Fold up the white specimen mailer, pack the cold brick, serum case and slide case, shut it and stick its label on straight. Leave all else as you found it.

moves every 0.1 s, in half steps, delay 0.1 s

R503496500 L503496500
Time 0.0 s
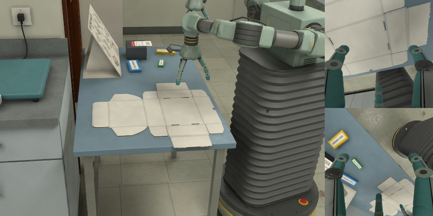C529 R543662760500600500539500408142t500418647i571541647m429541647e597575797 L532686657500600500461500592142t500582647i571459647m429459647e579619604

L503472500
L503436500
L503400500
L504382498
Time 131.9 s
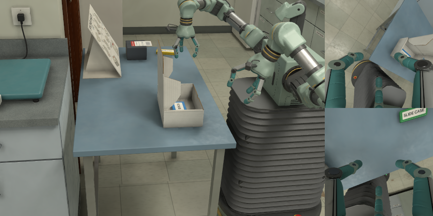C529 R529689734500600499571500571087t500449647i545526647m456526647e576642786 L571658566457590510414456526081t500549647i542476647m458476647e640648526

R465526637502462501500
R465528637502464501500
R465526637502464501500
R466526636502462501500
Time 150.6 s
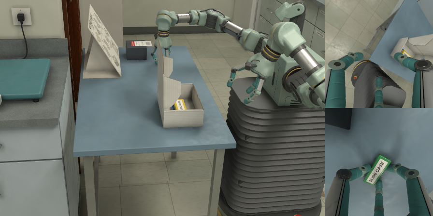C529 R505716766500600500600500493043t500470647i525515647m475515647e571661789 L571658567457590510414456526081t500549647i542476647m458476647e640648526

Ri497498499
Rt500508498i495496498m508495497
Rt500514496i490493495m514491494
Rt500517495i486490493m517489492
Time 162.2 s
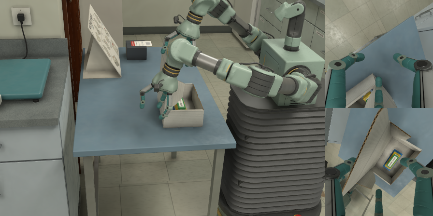C529 R523655635466594496593534510110t500437647i554532647m445531646e560619704 L496683577466594497407466489075t500546646i540477646m461477647e581643556

R605550515503500487500t500500499
R602558515504500485500 L496498522
R602564515502500484500t500502500 L488500551
R603574517502500484500 L480504588
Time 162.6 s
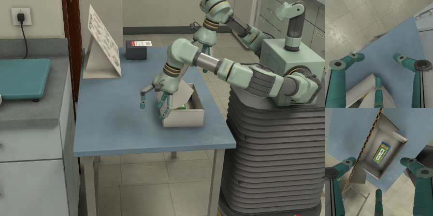C529 R540663637471596497595529511112t500435646i554532647m445531646e557622708 L496683578466594497407466489075t500546646i540477646m461477647e580643557

R602584518501500483500t500504501 L476510613
R596598516502500484500 L476514633
R587608514501500483500 L479516645
R577610511502500484500t500503500 L482520651
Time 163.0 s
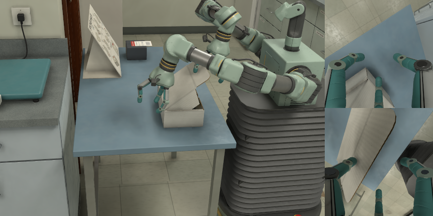C529 R556678639479598498597521511110t500436647i554532647m445531646e551631707 L492685596466594496407466489075t500546646i540477646m461477647e573642568

R564606509502500484500 L486524649
R545590507502500484500 L494532639
R529572505502500484500 L499538628
R512562504502500484500 L507548602
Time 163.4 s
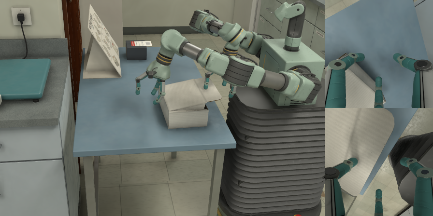C529 R566695640488599499599512511109t500438646i554532647m445531646e546643705 L490689619466594496407466489075t500546646i540477646m461477647e566644581

R502562501501500488500 L513556575
R503562502 L516550545
R512568504502500494500e482564497 L513538523
R519564502t500501501 L508522509
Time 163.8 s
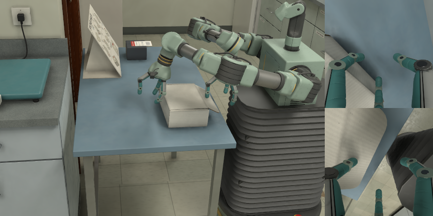C529 R567702640492600499599508511109t500438646i554532647m445531646e544648704 L492697631466594496407466489075t500546646i540477646m461477647e563647585

R523554503t500499501
R522542504t500497501
R518530503t500495501
R504512501t500494500
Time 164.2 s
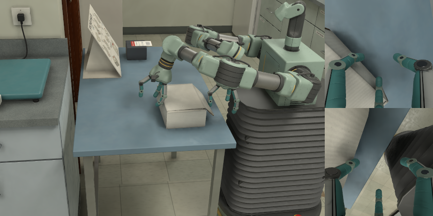C529 R571713641494600500599506511107t500441647i554532647m445531646e542658702 L492700632466594497407466489075t500546646i540477646m460478647e562649584

R490498500t500494500 L503498500
R476476499t500495499
R461454498t500495499
R454438495t500494499 Lm501495500
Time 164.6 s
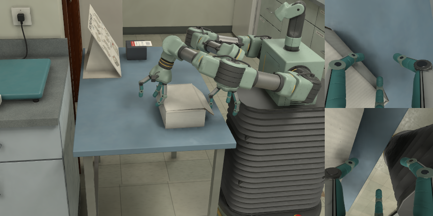C529 R570712641495600500599505511108t500440648i554532647m445531646e542656703 L492700632466594497407466489074t500546646i540477646m460481647e562649584

R451432495 L506498502m500494500
R451432495t500492498
R452432496t500492498 Lm500493500
R451442495t500493498 Lm500492500
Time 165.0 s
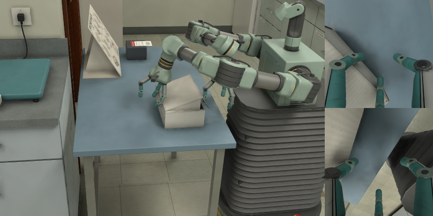C529 R563703640495600500599505511110t500438647i554532647m445531646e544648706 L492700632466594497407466488074t500546646i540478646m460482647e562649584

R452454496t500494499 Li501499501m500491500
R460470497 Lm500490500
Rt500497499 Lm500490500
Li499500500m500490500
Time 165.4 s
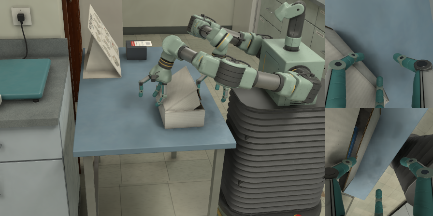C529 R557696639495600500599505511112t500434646i554532647m445531646e545645707 L492700632466594497407466488075t500546646i540477647m460480647e563649584

Rt500498500
Rt500499500 Lm500491500
hold
hold
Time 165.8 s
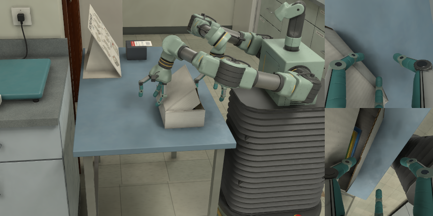C529 R555696639495600500599505511111t500435646i554532647m445531646e545644707 L492700632466594497407466488076t500546646i540477647m460477647e563648584

Rt500500501 L510486503498502493500
L516472502499502484500
L524464506502502478500
Rt500499500 L531464506503502477500
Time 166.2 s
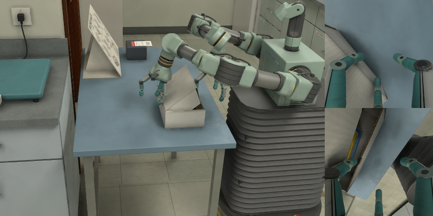C529 R555696639495600500599505511110t500437647i554532647m445531646e545644707 L494697632472596497405472488077t500546646i540477647m461472647e563646586

L539464508502502478500m500497499
Rt500499499 L547462508502502478500m499497499
L552460508502502481500m499498500
L552462508502500481500m498498500
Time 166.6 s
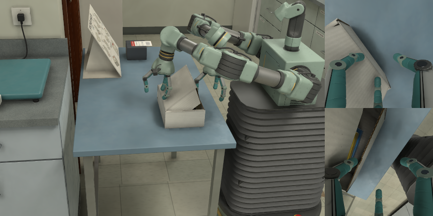C529 R555696639495600500599505511109t500438647i554532647m445531646e545644707 L501691633484599498402484489076t500546646i540477647m461474646e564641588

L544476506m498498501
Rt500497499 L532492504m498498501
L522506504
L518512503
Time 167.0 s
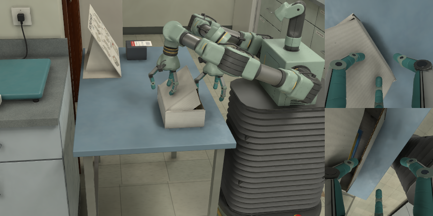C529 R555696639495600500599505511109t500439646i554532647m445531646e545644707 L506688633489599499401489488074t500546646i540478647m461478646e565639588

Rt500495500 L515514504
L513514503
R499496502t500495500 L510514503i501496500m498493501
Rt500495499 Li501495500m498491501
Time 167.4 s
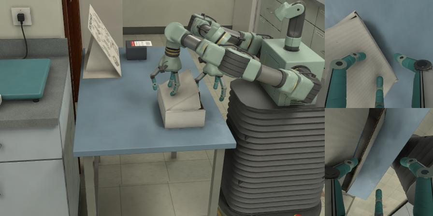C529 R555696639495600500599505511109t500438647i554532647m445531646e545644707 L508690633489599499401489488073t500546646i539481646m460481646e565640586

Rt500495499 Li501493500
Lm498489501
Li501492500m498488501
Rt500494499 Li501491500
R504496501498500503500 L508512503i501490501m497487501
R520498503498500509500 L510514503i501490501m497486501
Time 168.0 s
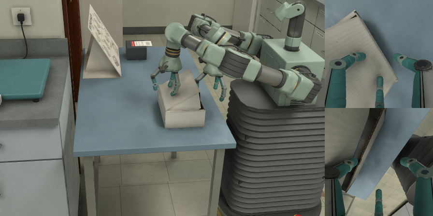C529 R556696639495600500599505511110t500437647i554532647m445531646e545644707 L508690633489599500401489488073t500546646i540480646m461481646e565640586

R541494506497500513500 L515520504i501489501m497486501
R562490508498500516500 L518524503m497486501
R568480510t500495498 L516526502
R562472508499500504500t500498499 L512526501i502497500
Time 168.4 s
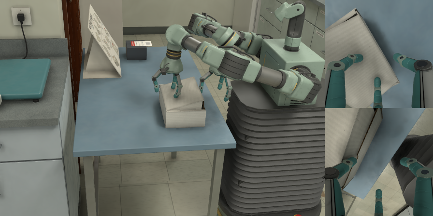C529 R563695640487599499599513511113t500433646i554532647m445531646e546642706 L510693634489599499401489488081t500546646i540470647m459470647e565641584

R548460507500500497500t500503500 L507524501i500505500m500495500
R532452504502500491500t500504501 L506524502i500507500m501497500
R520456503502500491500 L503520502i499506500m501499500
R510472503501500493500t500502501 Lm501501500
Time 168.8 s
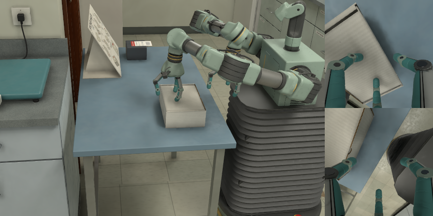C529 R570689641490599499599510511111t500436646i554532647m445531646e548638705 L511696634489599499401489488080t500546646i541475646m460468647e565643583

R506486502 Lm501502500
Li498502500m501502500
Lm502503500
Lm502504501
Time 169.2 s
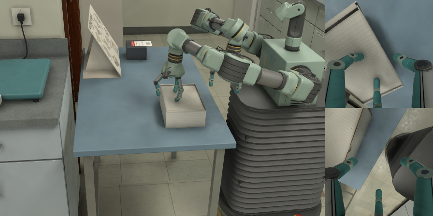C529 R570687641491600499599509511110t500437647i554532647m445531646e548638705 L511696634490600499401490489079t500546646i541477646m460470646e565643583

Lm502505501
L498510499499500502500i497502501m502506501
R498498499 Lm502507501
R500498497 Li496501501m502508501
Lm503509500
Lm503510500
R500498500 Lm502510500
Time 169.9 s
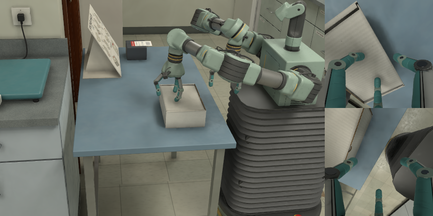C529 R570687640491600499599509511110t500437647i554532647m445531646e548638705 L511696634491600499401491489078t500546646i541478647m459473647e565643583

Li497500501m502507500
hold
R497498508t500503500i497498500m504498500 L496506502
R480500543499500504500t500511500i490494500m511494500e490506543 L497484500m501503500
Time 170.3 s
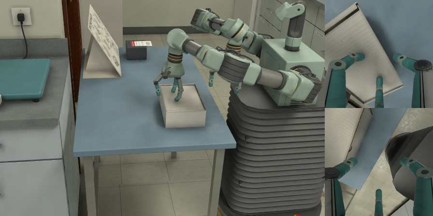C529 R570687640491600499599509511110t500437647i554532647m445531646e548637705 L511696634491600499401491489074t500546646i540478647m461480646e565643584

R459500582498500509500t500511500m511494500e484508586 L500458500i497499500m500502500
R445500614497500513500t500508500i490494500m511494500 L509436492501500506500i497500500m500498500
R441498629499500514500t500504500i490494500m511494501 L523424483499500507500i501500499m499496500
R440498630499500514500t500504500i490494500m511494500 L537432465500500510500i502500500m499495500
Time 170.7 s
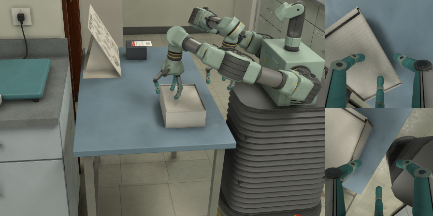C529 R563687653487599498598513511084t500449647i543525647m458524646e546638721 L511690633489599499401489489072t500546646i537477647m462481646e567638583

R438500629499498514500t500505500i490494500m510494500 L547446453499500512500
R437502628499498514500t500510500i489494500m510494500 L551460444499500512500
R437502628499500514500t500512500i491495500m504497500 L555468442497500513500i501500500
R437500628499500514500t500512500i495497500m505497500 L558470441497500513500
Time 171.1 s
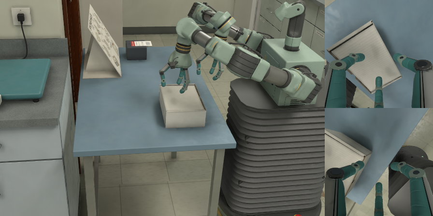C529 R554688671480598497597521512063t500455647i533519647m469518647e548639740 L517682627484599498402484489075t500546646i539477647m461477646e573635575

R439500628499500514500t500502499i496498499m504498499 L558472441497500513500
R439500628499500514500t500509497i486492495m515492495 L559472440497500513500
R438500629499500514500t500502499i498499499m502499499 L559474440497500513500
R437500628499500514500t500510498i491495497m508495497 L559472440497500513500
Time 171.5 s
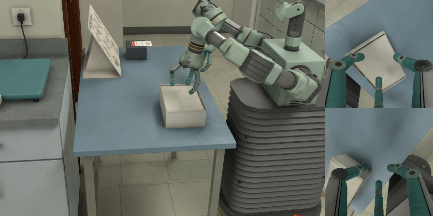C529 R542688695471596496595529511038t500467645i521512645m479512644e559643769 L527677615475597497404475489075t500546646i540477647m461477646e584632560

R437500628499500514500t500500501i506504502m494503502 L558472441499500512500
R437500628499500517500t500501500i500500501m500500501 L556472440499500512500
R437502628501500516500t500498501i507504502m494504502 L556474440499500512500
R438502626501500516500t500500501 L556474440497500513500
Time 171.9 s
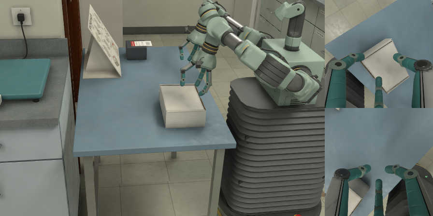C529 R532688716463593495592537511039t500470645i522513646m478513645e572650787 L536673606468595496406468489075t500546646i540477647m461477646e595632550

R438500626499500514500i504502501m496502501 L556474440497500513500
R438500626498500516500 L558472438497500513500
R437500628498500516500 L558472438497500513500
R437500628499500514500 L559474440497500513500
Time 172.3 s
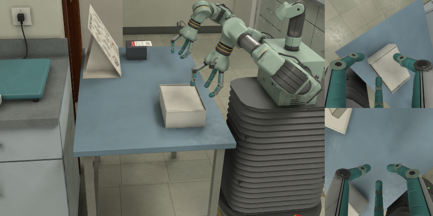C529 R522689734457590494589543511044t500470646i526515647m474515646e581656796 L543670597462592495408461490075t500546646i540477647m461477646e604633543

R437500628499500514500 L558474441497500513500
R437500628499500514500 L556474440497498513500
R437502628499500517500 L558474438499498512500
R437500628499500517500 L558474438497500513500
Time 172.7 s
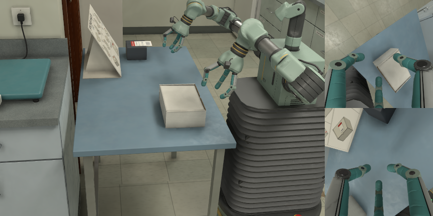C529 R510689758450586493585551511045t500470646i526515647m474515646e592664803 L553665586454588494412453490075t500546646i540477647m461477646e619637534

R437500628499500517500 L558474438497500513500
R438500626499500514500 L556474440497500513500
R438500626499500514500 L556474440497500513500
R438500626499500514500 L556474440497500513500
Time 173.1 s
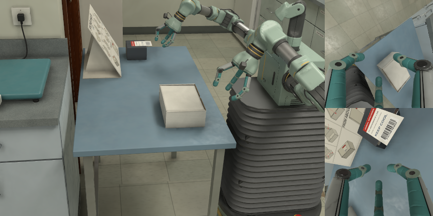C529 R500690779443581492581558511045t500470646i526515647m474515646e596667805 L562661576447585493416447491075t500546646i540477647m461477646e632643529

R441500622499500514500e491498495 L555474442499500512500
R457498588499502512500 L542482459
L523488477499500504500
R493496515 L509496492
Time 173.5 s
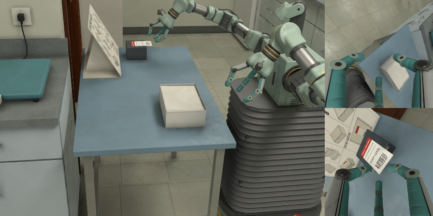C529 R491690797437577491577563510045t500470646i526515647m474515646e594667805 L569657567442581493419442491075t500546646i540477647m461477646e640649526

hold
R503498500502500501500
hold
hold
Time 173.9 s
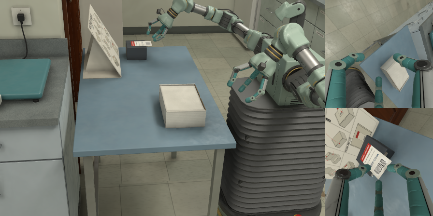C529 R490690798436577491576564510045t500470646i526515647m474515646e595667805 L570657567442581492420441491075t500546646i540477647m461477646e640649526

hold
R501496498 L504498495
hold
hold
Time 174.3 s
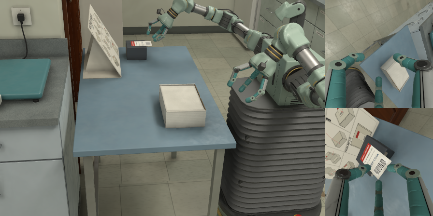C529 R490690798436577492576564510045t500470646i526515647m474515646e595667805 L570657567442581492420441491075t500546646i540477647m461477646e640649526

hold
hold
R504518495
R503538492500502500500
R503554492499502502500
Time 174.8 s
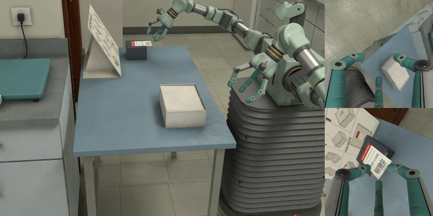C529 R490691798436577492576564511045t500470646i526515647m474515646e595668805 L570657566442581492420441491075t500546646i540477647m461477646e641649526

R501552496499502504500
R495540496498500509500
R488524499499500512500
R484512495499500512500
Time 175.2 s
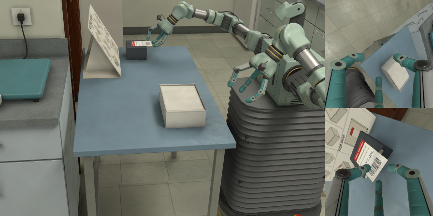C529 R490700797434575492574566510045t500470646i526515647m474515646e597671806 L570657566442581492420441491075t500546646i540477647m461477646e641649526

R481504495499500512500
R482500497
R487498497
hold
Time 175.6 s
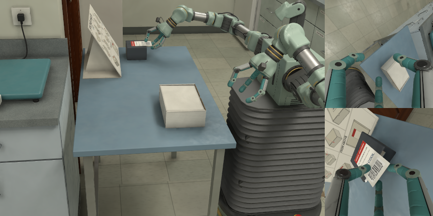C529 R486701796430571491570570509045t500470646i526515647m474515646e597671806 L570657566442581492420441491075t500546646i540477647m461477646e641649526

hold
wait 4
R504494498
hold
hold
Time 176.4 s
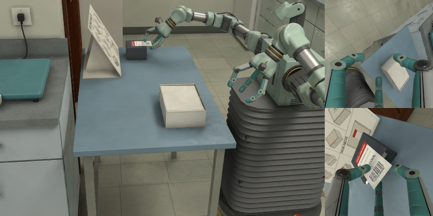C529 R486701796430571491570571509045t500470646i526515647m474515646e597671806 L570657566442581492420441491075t500546646i540477647m461477646e641649526

hold
hold
Rt500504500i496497500m504498500
hold
Rt500504500i495497500m504498500
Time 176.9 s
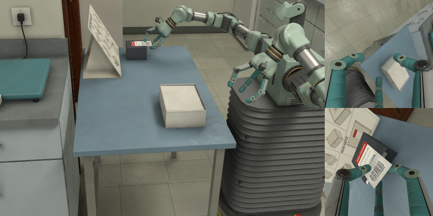C529 R486701796430571491570571509039t500473646i524513647m476514646e597671806 L570657566442581492420441491075t500546646i540477647m461477646e641649526

Rt500504500i495498500m504498500
Rt500504500i495498500m504498500
Rt500504500i495497500m504498500
Rt500504500i495497500m504498500
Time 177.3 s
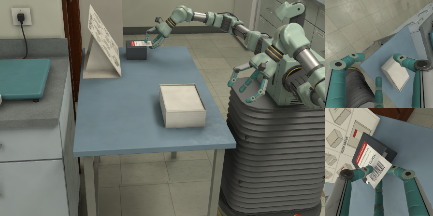C529 R486701796430571491570571509030t500477646i519511647m480512646e597671806 L570657566442581492420441491075t500546646i540477647m461477646e641649526

Rt500504500i495497500m504497500
Rt500504500i495497500m504497500
Rt500504500i495497500m504497500
Rt500504500i495497500m504498500
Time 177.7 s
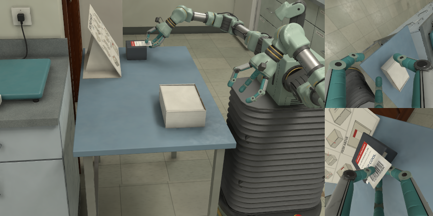C529 R486701796430571491570571509017t500483646i513507647m485508647e597671806 L570657566442581492420441491075t500546646i540477647m461477646e641649526

Rt500504500i495497500m504498500
Rt500499500i495497499m505498500
Rt500499500i499499499m505497500
Rm505497500
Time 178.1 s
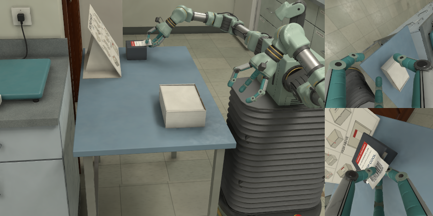C529 R486701796430571491570571509010t500483647i508505647m490506647e597671806 L570657566442581492420441491075t500546646i540477647m461477646e641649526

Rm505497500
Rm505497500
Rt500503498i496498498m504498497
Rt500508497i491495495m507496494
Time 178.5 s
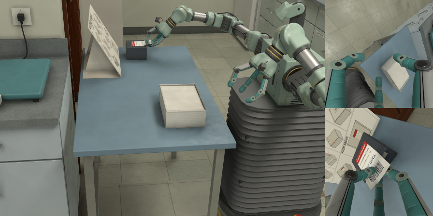C529 R486701796430571491570571509006t500483646i509505646m494503647e597671806 L570657566442581492420441491075t500546646i540477647m461477646e641649526

Rt500511495i486492492m512493491
R503496500
R504494498t500505498i494498497m506498497
R504492498t500504499i496499498m504500498
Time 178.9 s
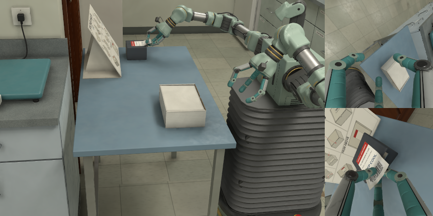C529 R486700796430571491570571509002t500485646i506502645m495501645e596671806 L570657566442581492420441491075t500546646i540477647m461477646e641649526

R504492498
R503490500t500504498
R503488500t500505498i494498498m506499497
R501482498 L504498498
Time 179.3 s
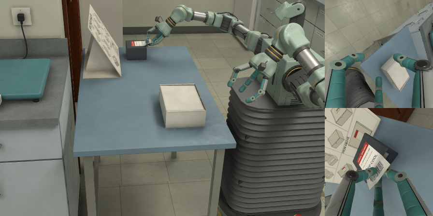C529 R486699796430571491570571509002t500486646i507502645m494501645e596671806 L570657566442581492420441491075t500546646i540477647m461477646e641649526

R501474498
R497460498i494498497m506498497
R490442497501500496500t500504498i493497496m507497496
R480428497500500490500t500505498i492497496m509497496
